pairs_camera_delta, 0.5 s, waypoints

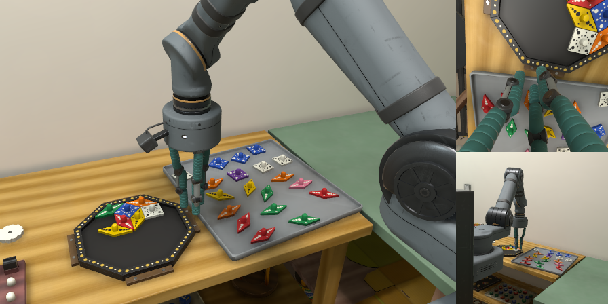R -67 97 774, -3 87 50, -98 -12 15, 22. Base. Camera 535, 3 -87 -49

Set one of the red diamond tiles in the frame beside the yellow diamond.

position x=+94 y=+6 z=+19 rotation rx=+0.3 ry=-12.4 rz=-7.2
